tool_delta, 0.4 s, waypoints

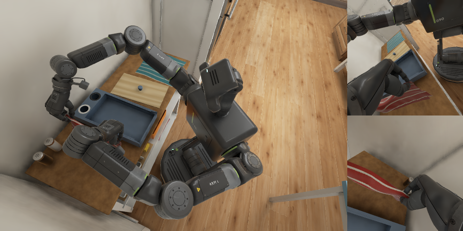R -388 639 359, 4 100 -2, -45 0 -89, 0, tips 16 39 124, 17 53 125, 7 45 63, -10 43 56, -22 42 51. L -167 636 268, -1 100 0, -34 0 -94, 0, tips 14 -35 124, 18 -49 124, 6 -45 63, -11 -43 56, -22 -42 51. Base. Camera 834, 8 85 53, 100 -9 0

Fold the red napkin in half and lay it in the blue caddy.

R501510503501500500500t501513495i502489496m500500500r500499500l500500500 L500510503501500500500t503487496i502509496m500500500r500500500l501500500 B497498495
